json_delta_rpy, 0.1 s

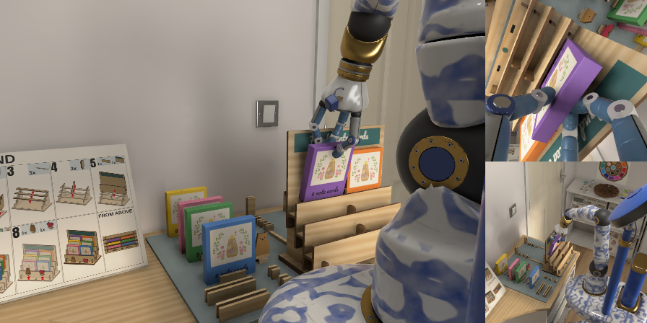R 421 -173 275, 33 1 -94, 94 0 33, 12, tips 0 -22 146, 5 9 141, -6 9 141. Base. Camera -114 326 382, 86 -47 -19, -48 -88 -1

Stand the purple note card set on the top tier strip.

{"arm": {"position": {"x": 1.0, "y": 0.0, "z": -2.4}, "rotation": {"roll": 0.1, "pitch": -0.2, "yaw": 0.0}, "grip": 0.00}}
